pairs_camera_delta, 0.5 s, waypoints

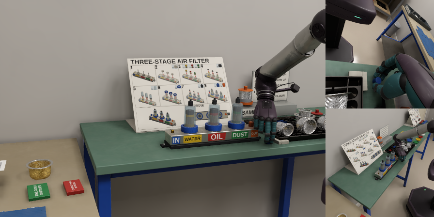R 370 106 1266, -1 97 24, -19 23 -95, 10, tips 15 33 124, 24 58 125, 6 58 125, -10 41 64, -21 39 58. Base. Camera 409, 2 -97 -23

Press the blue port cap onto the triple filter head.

position x=-10 y=-20 z=-17 grip=-10 thumb thumb_x=+1 thumb_y=+11 thumb_z=-3 index index_x=-1 index_y=-4 index_z=-2 middle middle_x=+0 middle_y=-6 middle_z=-2 ring ring_x=+0 ring_y=+0 ring_z=-6 little little_x=+1 little_y=+0 little_z=-5 | base forward=+0 left=+0 turn_left=+0.0
